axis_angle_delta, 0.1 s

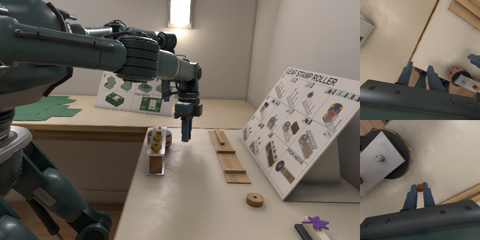R 473 123 37, 0 -1 -100, 40 92 -1, 15. L 401 310 129, 1 -1 -100, 21 -98 1, 36. Base. Camera 410 -676 328, 5 96 -28, 100 -4 3

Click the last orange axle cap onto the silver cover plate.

right position: -0.6 0.0 4.4; rotation: 0.00 0.00 1.00 1.5; gripper: 0.0
left position: 0.0 0.0 0.0
base: 0.0 0.0 0.0
